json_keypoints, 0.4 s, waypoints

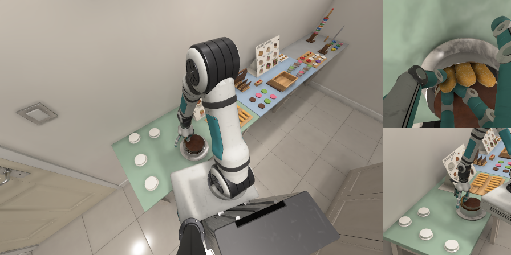R 427 70 97, 1 2 -100, -72 -70 -2, 13, tips 0 -15 147, 89 -29 145, 9 12 146, -8 12 146, -89 -29 145. Base. Camera 8 166 888, 51 -17 -84, -31 -95 0
{"arm": {"points": [425.7, 68.2, 216.9, 439.4, 81.6, 97.3, 415.5, 58.5, 96.6], "thumb": [0.0, -14.7, 146.8], "index": [89.5, -29.1, 144.8], "middle": [8.9, 12.0, 146.2], "ring": [-8.0, 11.8, 146.1], "little": [-88.9, -28.6, 144.8]}, "base": [0.0, 0.0, 0.000]}

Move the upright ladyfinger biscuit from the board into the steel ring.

{"arm": {"points": [425.5, 68.1, 216.9, 443.5, 85.6, 97.4, 411.1, 54.3, 96.4], "thumb": [0.0, -20.8, 145.8], "index": [105.7, -34.4, 135.4], "middle": [12.2, 16.5, 146.2], "ring": [-11.5, 15.3, 146.1], "little": [-104.0, -33.3, 136.0]}, "base": [0.0, 0.1, 0.000]}
